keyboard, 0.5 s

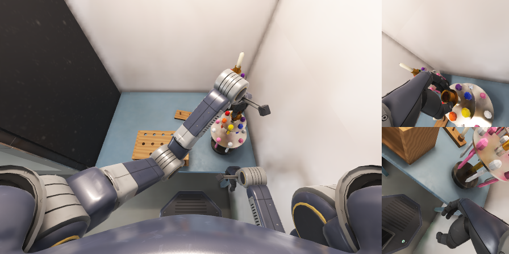R 189 722 112, -1 91 -42, 0 42 91, 41, tips 15 19 124, 24 75 126, 7 74 125, -10 40 66, -22 39 60. L 192 466 351, -1 100 0, -69 0 -72, 24, tips 15 -27 124, 24 -66 126, 6 -66 126, -10 -41 57, -22 -41 52. Base. Head 0 59. Camera 785, 0 86 52, 100 0 0

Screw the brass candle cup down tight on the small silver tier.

L> w1 e57 x14 ring 0 -1 -1 little 0 -1 -1
